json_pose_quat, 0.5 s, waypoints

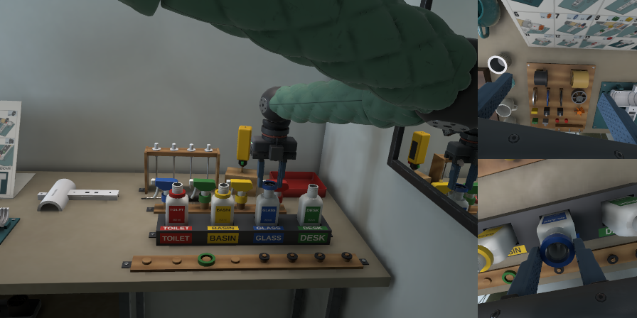R 714 -503 960, 0 0 -100, 19 -98 0, 41. L 716 569 1107, 0 0 -100, 0 -100 0, 110. Base. Camera -257 -467 1383, 93 5 -35, 8 -99 7
{"right": {"position": [0.714, -0.503, 0.960], "rotation": [0.002, 0.995, 0.095, 0.000], "gripper": 0.041}, "left": {"position": [0.716, 0.569, 1.107], "rotation": [0.001, 1.000, 0.000, -0.001], "gripper": 0.110}, "base": [0.000, 0.000, 0.000]}

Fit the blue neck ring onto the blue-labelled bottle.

{"right": {"position": [0.714, -0.502, 0.935], "rotation": [0.000, 0.996, 0.092, 0.000], "gripper": 0.054}}
